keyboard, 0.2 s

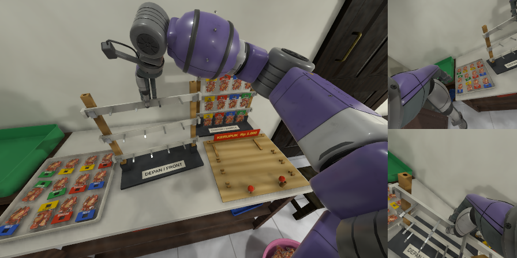R -161 210 394, -11 99 -6, -41 1 91, 3, tips 15 34 125, 22 52 126, 4 52 124, -13 49 122. L -426 135 -51, 0 100 0, 53 0 -85, 96, tips 15 12 123, 21 -106 124, 4 -106 125, -13 -107 122. Base. Head -32 40. Camera 1275, 0 64 77, 100 0 0

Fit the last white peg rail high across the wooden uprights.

R> f1 x3 thumb 0 -20 7 index 1 9 3 middle 0 2 1 ring -1 6 3
